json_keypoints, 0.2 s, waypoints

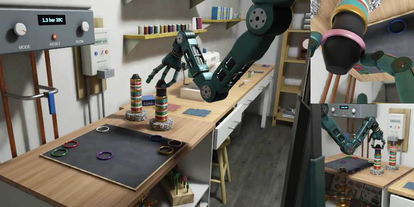R 470 -279 219, 36 23 -91, -32 94 11, 88, tips 0 -67 152, 5 3 149, -73 42 153. Base. Camera 224 960 523, 21 -93 -30, -98 -22 0
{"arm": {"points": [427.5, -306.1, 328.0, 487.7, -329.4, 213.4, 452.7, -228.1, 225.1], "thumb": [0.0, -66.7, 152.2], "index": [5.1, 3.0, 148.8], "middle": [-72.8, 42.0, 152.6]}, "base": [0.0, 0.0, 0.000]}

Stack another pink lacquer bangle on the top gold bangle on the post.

{"arm": {"points": [427.6, -305.9, 291.1, 485.4, -322.2, 177.4, 455.4, -235.2, 187.3], "thumb": [0.0, -51.2, 153.0], "index": [-3.9, -2.5, 142.3], "middle": [-72.7, 42.0, 152.6]}, "base": [-0.7, 0.0, 0.000]}
